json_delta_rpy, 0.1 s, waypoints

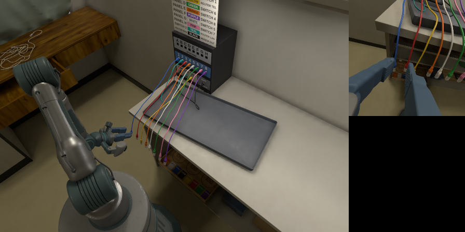R 314 295 716, 80 -5 -60, -7 -100 0, 30. Base. Camera 61 -424 1681, 40 50 -77, 70 -71 -9

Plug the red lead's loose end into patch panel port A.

{"arm": {"position": {"x": 34.4, "y": -15.2, "z": -26.9}, "rotation": {"roll": 0.0, "pitch": 5.7, "yaw": 2.5}, "grip": 0.19}, "base": {"forward": -0.2, "left": 0.0, "turn_left": 0.0}}
